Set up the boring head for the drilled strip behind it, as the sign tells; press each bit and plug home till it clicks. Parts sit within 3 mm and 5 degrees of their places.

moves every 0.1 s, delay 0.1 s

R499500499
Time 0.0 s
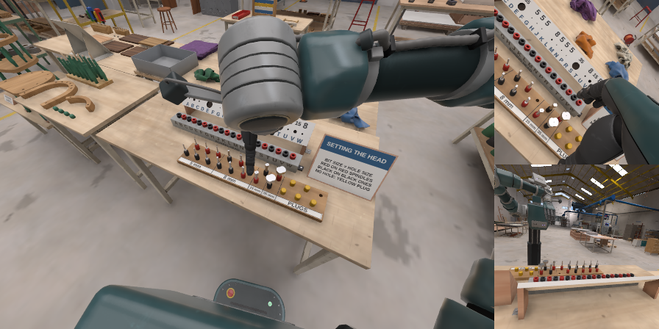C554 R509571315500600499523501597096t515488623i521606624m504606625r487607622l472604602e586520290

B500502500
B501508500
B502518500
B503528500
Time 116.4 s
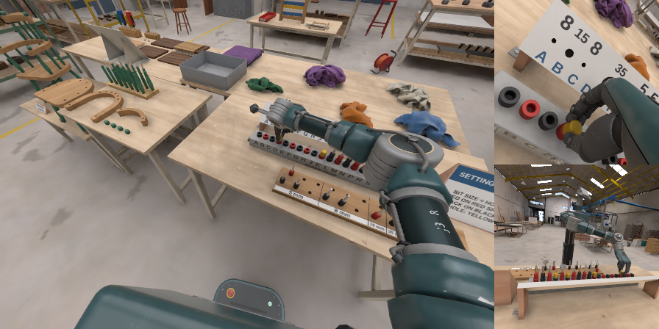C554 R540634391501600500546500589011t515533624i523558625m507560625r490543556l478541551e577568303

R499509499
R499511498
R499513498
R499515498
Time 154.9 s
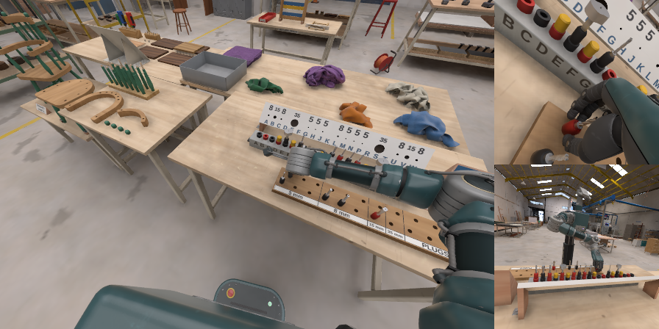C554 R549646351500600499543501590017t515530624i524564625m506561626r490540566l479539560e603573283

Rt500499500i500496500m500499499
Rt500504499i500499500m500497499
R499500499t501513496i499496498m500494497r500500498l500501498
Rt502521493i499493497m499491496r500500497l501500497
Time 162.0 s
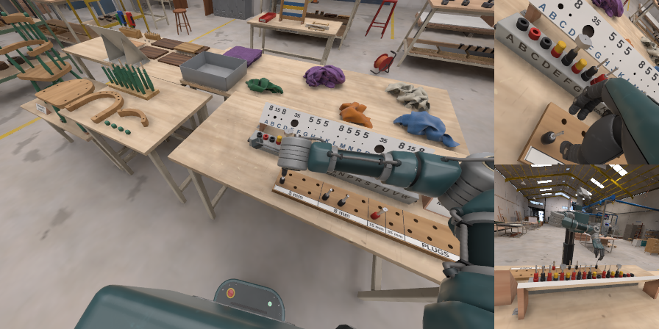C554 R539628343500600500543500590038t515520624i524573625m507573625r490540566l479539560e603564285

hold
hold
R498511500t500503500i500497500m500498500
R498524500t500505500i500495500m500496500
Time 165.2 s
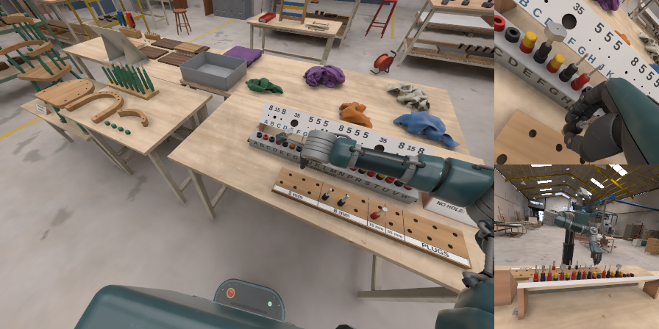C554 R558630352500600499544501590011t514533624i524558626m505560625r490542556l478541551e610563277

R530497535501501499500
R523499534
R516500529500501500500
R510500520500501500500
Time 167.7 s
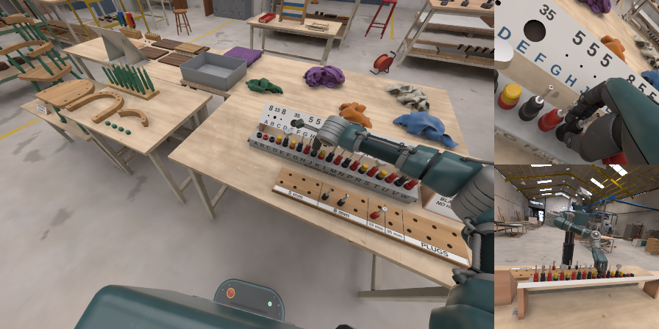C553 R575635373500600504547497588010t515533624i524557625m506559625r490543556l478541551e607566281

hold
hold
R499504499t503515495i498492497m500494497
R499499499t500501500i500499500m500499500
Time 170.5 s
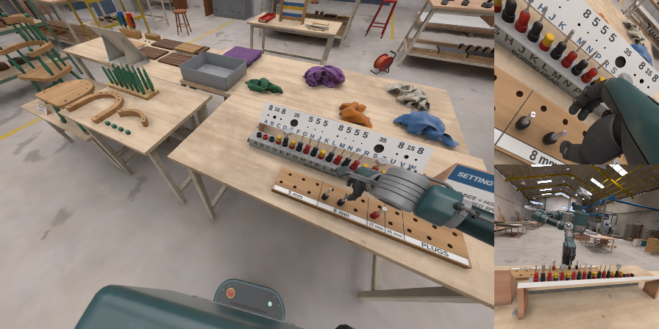C553 R588628319500600501544500590037t515520624i524573625m506572625r490540566l478539560e627559233

hold
hold
R499512499t500503500i500497500m500498500
R499524499t500505500i500495500m500496500
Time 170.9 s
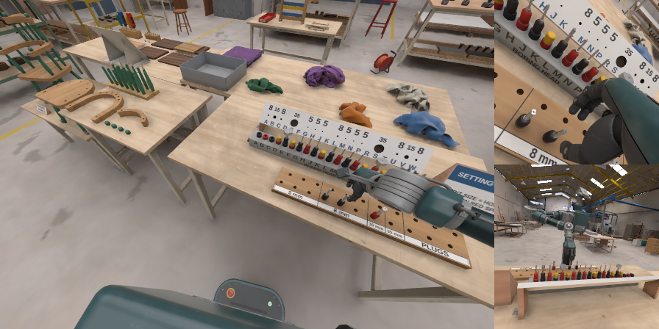C553 R588628319500600500544500590037t515521624i524573625m506572625r490540566l478539560e627559233

R499533499t500505500i500495500m500496500e499507507
R499532500t500505500i500495500m500496500e499506508
R499528499t500504500i500495500m500496500
R499522499t500504500i500495500m500496500
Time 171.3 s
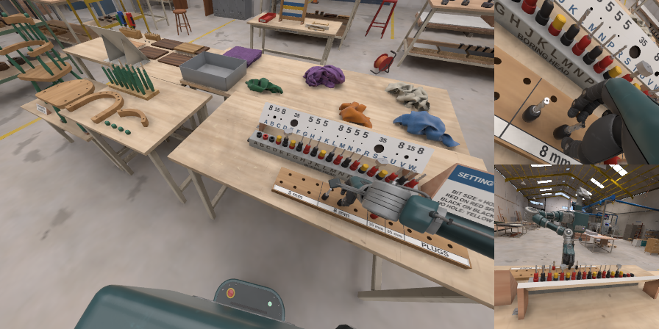C553 R588641319500600500543500590025t515527624i524566625m506568625r490540566l478539560e627562236

R499514499t500504500i500495500m500496500
R499508499t500504500i500495500m500496500
R499503499t500505500i500495500m500496500
Rt499500500i500499500m500496500
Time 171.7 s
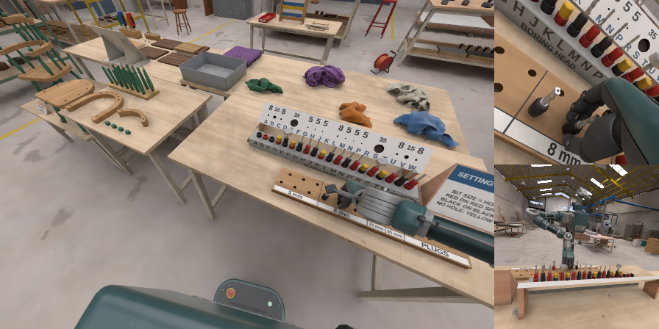C553 R588646319500600500544500590016t515530625i524561626m506562625r490540566l478539560e626564238

Rm500496500
Rm500496500
Rt501507498i499496499m500499499
Rt502516496i499492498m500497498r500500497l501500498
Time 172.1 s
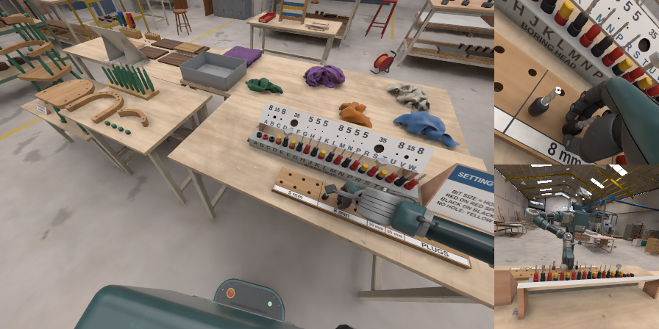C553 R588647319500600500544500590015t515529625i524560626m506559625r490540566l478539560e626564238

Rt502519494i499491497m500496497
Rt501516495r500500497l501500497
Ri498491497m500494498r500500497l501500497
R499496500m500494498r500500497
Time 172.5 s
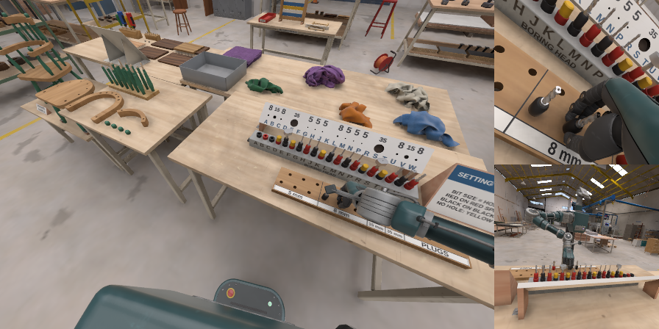C553 R588647319500600500544500590011t515533624i525560626m506559624r490540563l479539557e626564238

R499493500r500500497l500500498
R499488500t502515496r500500497l500500498
R498484500
R496477501r500501497l500501498
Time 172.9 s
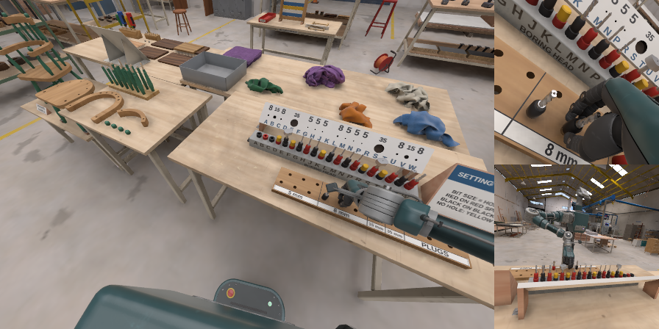C553 R588644319500600500544500590012t515533624i524560626m506559625r490540559l479539554e626564237

R493471505t502517494i498489496m500493497l500501498
R487467514500501500500t503519493i497488496m500492496
R478466523t503521492i497487495m499491496r500501499l500501499e496492527
R469471533m499491496l500501499e492491542
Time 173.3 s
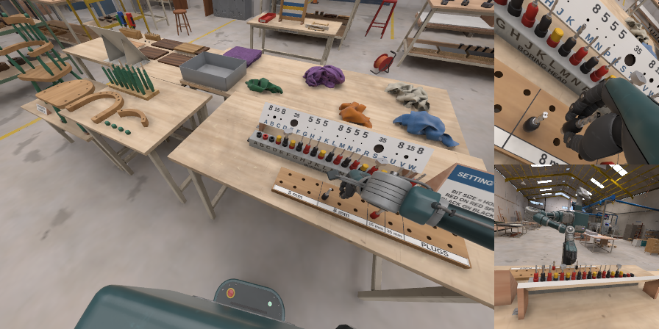C553 R584632323500600500544500590011t515533624i524560626m506559625r490541557l478540552e626561238

R465477540r500501499l500501499
R462484543500500501500r499501499
R461488543
R461491543500501500500
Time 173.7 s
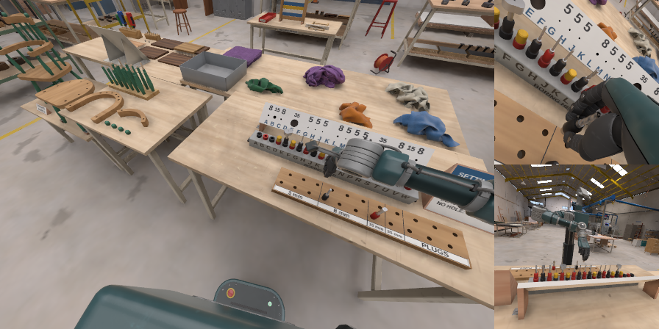C554 R571624339500600500544500590011t515534624i524560626m505559625r490542556l478542551e621559258

R461492544e469497551
R460492544
R461492543
R461492543
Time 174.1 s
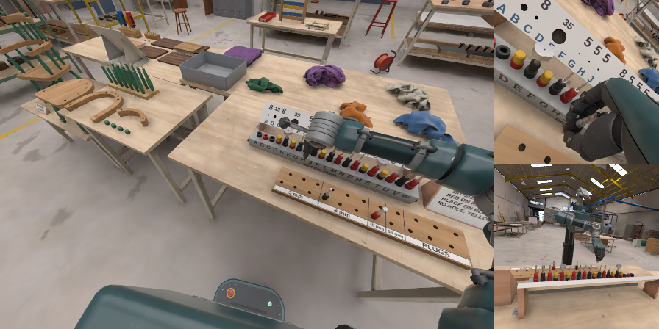C554 R556620357500600499545501589011t515534624i524560626m505559625r490542556l478542551e609558279

R461492543
R461492543501501500500e454498536
R461492543e453497532
R461494544e448501530
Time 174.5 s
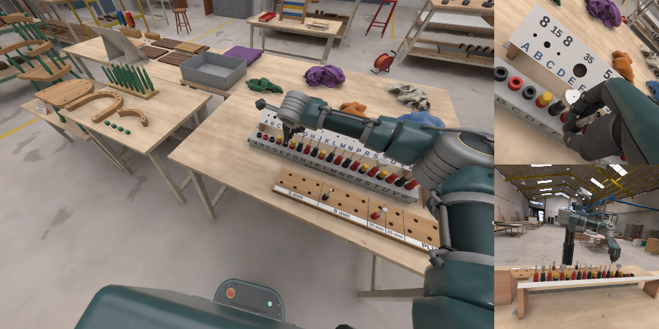C554 R541619375500600499546500589011t515534624i524560626m505559625r490542556l478542551e592560294

R461498543500500500500e444505527
R462503543e439506524
R464513540e438511518
R473521531501501500500
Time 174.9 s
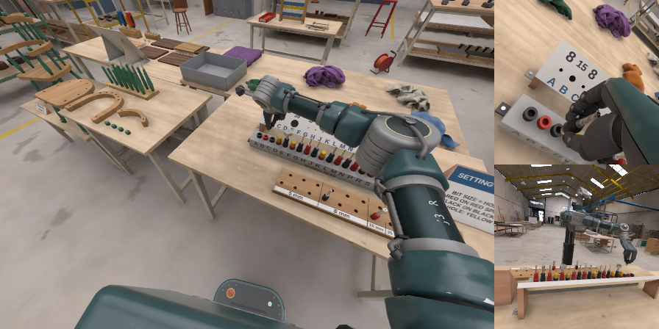C554 R526618394500600499546501589011t515534624i524560626m505559625r490542556l478542551e570559306

R482526519
R492523509
R498517503t502519493i497486495r500501500
R501508500
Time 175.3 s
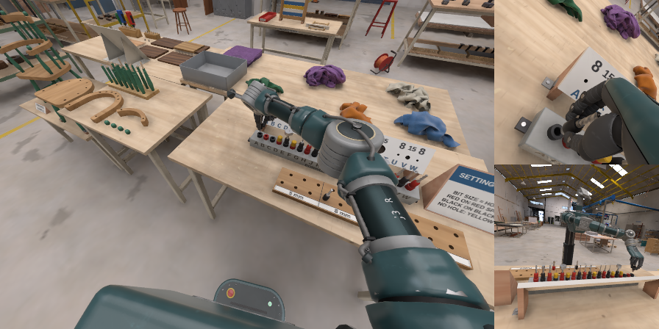C554 R519627401500600499547501588011t515534624i524560626m505559625r490542556l478542551e553565309

hold
hold
R499500499t502523491i497485494m500491495
R498501498502500499500t503524490i497484493m500490495
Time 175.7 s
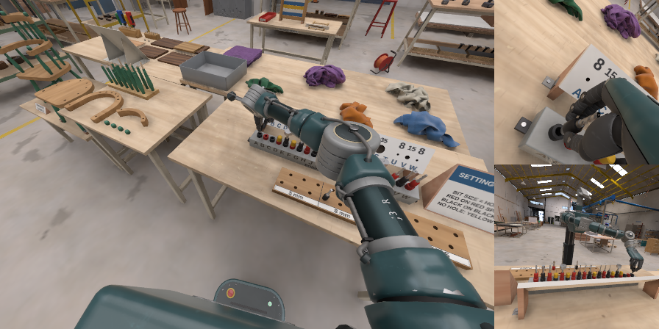C554 R519629402500600500547500588011t515533624i524560626m505559625r490543556l478542551e552567309

R497502498504500498500t503525490
R497503498e499508498
R499504498i497484494e497511499
R499505498e496509499
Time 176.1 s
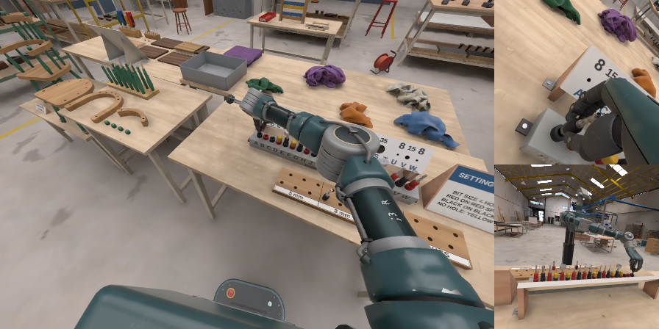C554 R519630402502600503547496588010t515534624i524559625m506559625r490543556l478542551e553568309

R500505499e497504499
R499505499501500500500
R500505499
R499506498
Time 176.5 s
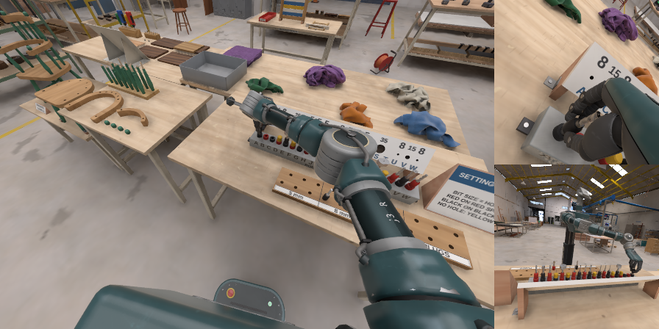C554 R519632402502600504547496588010t515534624i525559626m506558624r490543556l478542551e553570308

R499508499
R499509499
R499508499
R499510498
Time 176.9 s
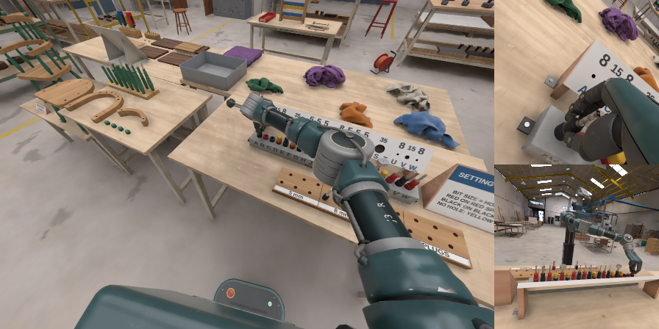C553 R519634402502600504547495588010t515534624i525559625m506558624r490543556l478542551e552571309

R499512498
R499513499
R499512499
hold
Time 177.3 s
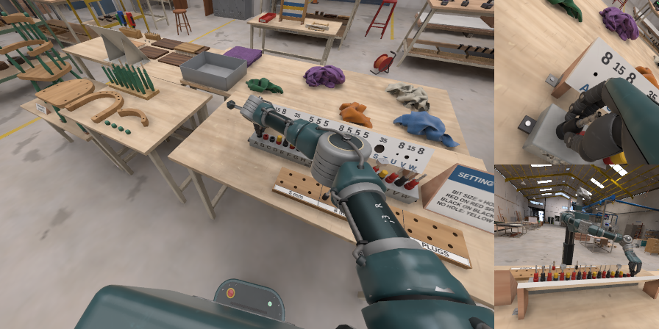C553 R519635403502600505547495588010t515533624i525558625m506558624r490543556l478542551e551572309

hold
R499504499t502514496i497491497m500495498
R499499499t500501500i500499500m500499500
R499499499t500499500i500501500m500501500
R499499498t500499500i500502500m500502500
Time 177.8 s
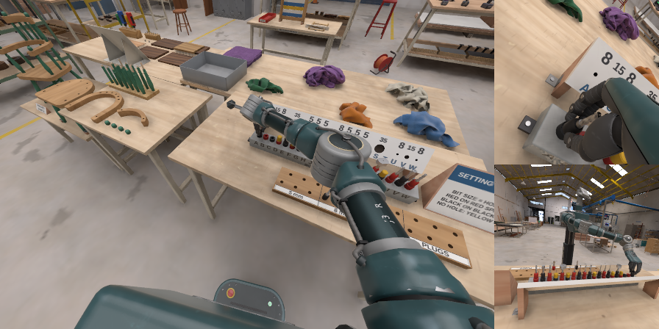C553 R519635403502600504547496588011t514532624i525559626m506558624r490543556l478542551e551572309

R499497498t501499500i500503500m500503500
R499494498t501499500i500503500m500503500
R499488498t501493499i500509499m500509500r500498502l500499501
R501481497t500489500i499511500m500511501r500499504l501498505
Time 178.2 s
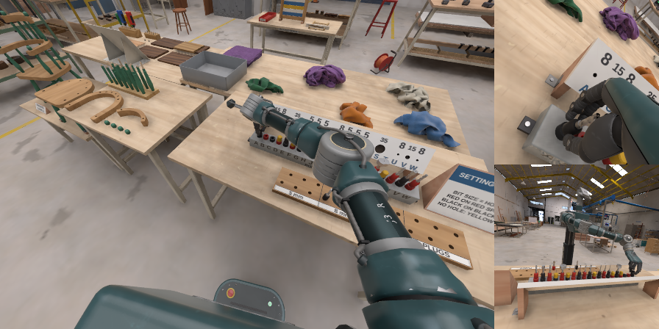C554 R519634402502600504547496588017t515530625i525562626m506561624r490543556l478542551e552571308

R505472494t500492500r500497505l500499504
R510467489m501505501r500499506l500499503e523482499
R519466479l500500502e538481495
R528471470r500501503e549482490
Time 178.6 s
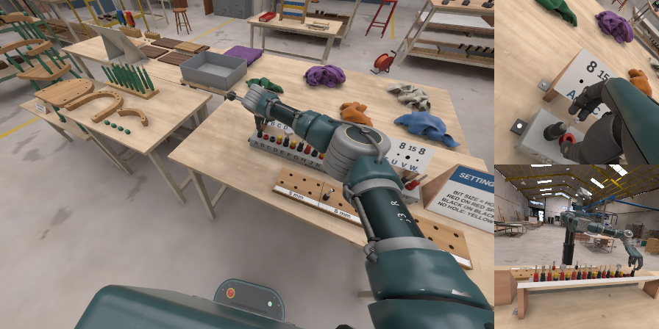C554 R521624400502600504547496588036t515521624i524572626m506572625r490540561l478540555e559566308

R535480464r500500502l501500502
R538489462499499500500r500500502
R539497461l500500502
R539502460r500500501l500500502
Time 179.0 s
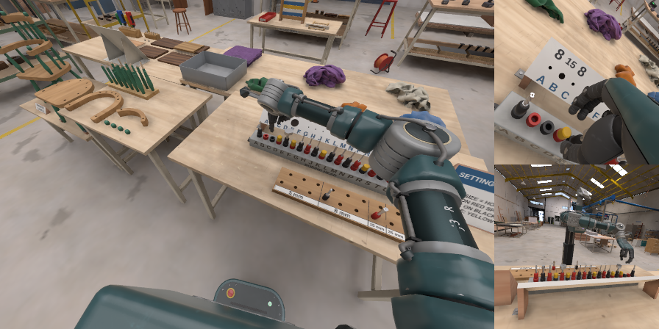C554 R534615387502600504546496588037t515521624i524573626m507573625r490540565l478540557e580561302

R538504460e545500470
R538503460e543498467
R538503460499500500500e541499464
R539504460498499500500e538499462
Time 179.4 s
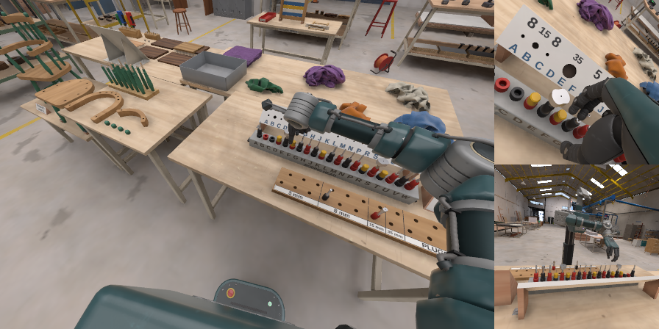C554 R550617370501600504546496589037t515521624i524573626m507573625r490540566l478540559e599561289

R539504461
R538503461
R538504460
R538504460
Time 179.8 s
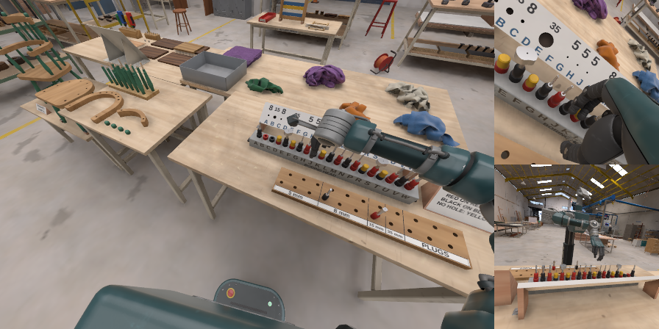C554 R565618354501600502545497589037t515521624i524573626m507573625r490540566l478540559e613561273

R538504460
R538503461e522494446
R538503461499499500500
R538503461
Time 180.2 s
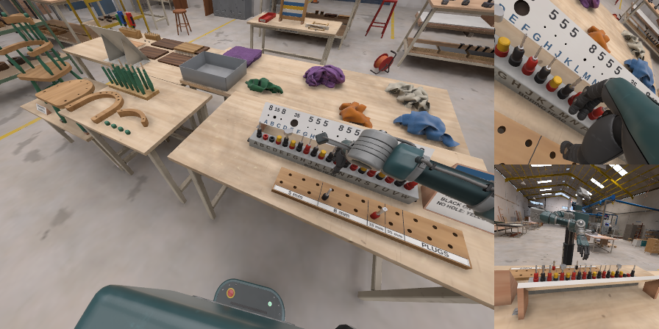C553 R581620338501600502545498589037t515521624i524573626m507573625r490540566l478540559e623560252

R539504460
R539504460499500500500
R538505460
R537507462
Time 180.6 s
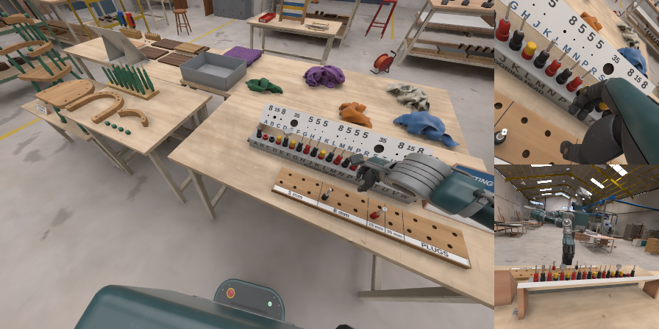C553 R595622324500600501545499590037t515521624i524573626m507573625r490540566l478540559e627558228

R532509466
R525510473499500500500
R515511483
R508510491
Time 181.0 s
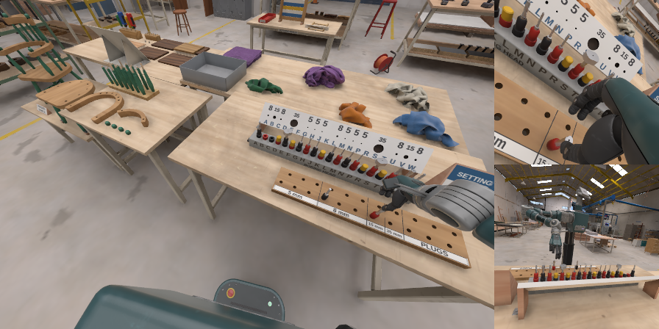C553 R610625309500600501544500590037t515521624i524573626m507573625r490540566l478540559e626556210

R503506496
R500502498
hold
hold
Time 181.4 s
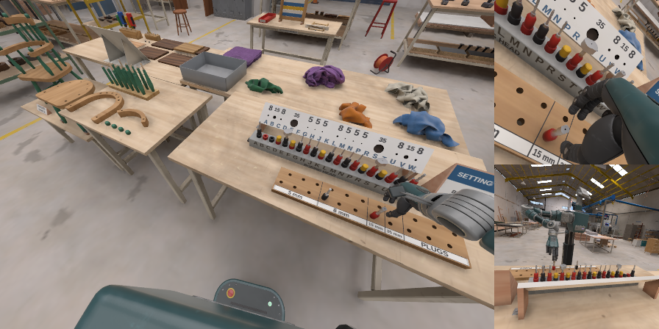C553 R613628306500600500544500590037t515521624i524573626m507573625r490540566l478540559e625556208

R499499500500499500500
R499501500t500503500i500496500m500497500
R498512501t500505500i500494500m500495500
R498524501t500505500i500494500m500495500
R498531501t500505500i500494500m500495500
